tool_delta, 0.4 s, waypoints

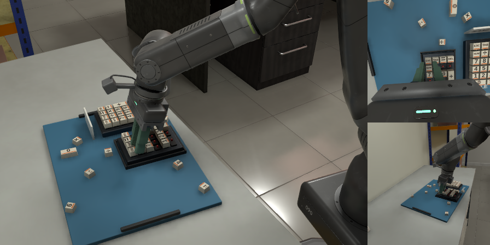R -106 630 755, -24 97 -10, -38 0 93, 20. Base. Camera 685, 0 60 80, 100 1 0

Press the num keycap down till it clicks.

R502500493500500500486
